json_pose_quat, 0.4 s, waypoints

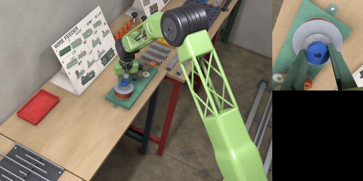R 931 -12 104, 0 0 -100, 25 97 0, 37. Base. Camera -82 691 1352, 55 -42 -72, -53 -84 9
{"arm": {"position": [0.931, -0.012, 0.104], "rotation": [0.001, -0.128, -0.992, 0.000], "gripper": 0.037}, "base": [0.000, 0.000, 0.000]}

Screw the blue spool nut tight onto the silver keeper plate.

{"arm": {"position": [0.931, -0.012, 0.099], "gripper": 0.026}}
